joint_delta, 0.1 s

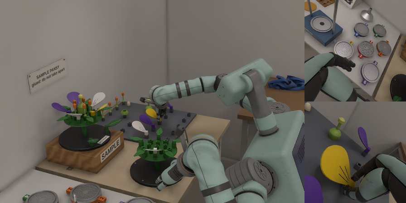R joints 113 60 -95 69 105 -110 161, 716 -352 804, 17 0 -98, 4 -100 0, 3, tips 13 27 105, 13 49 106, 6 36 61. L joints 159 147 -77 134 -99 123 -108, 329 352 1038, 36 -80 -48, -52 -60 62, 81, tips 13 10 103, 18 -89 104, 3 -89 105. Torso joints 75. Base. Camera -77 1222 1680, 43 -81 -41, -89 -46 -3

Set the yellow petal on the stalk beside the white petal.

R506502501501506492500497t500505498i501493498m500500497 L500500500500500500499500 B500500500
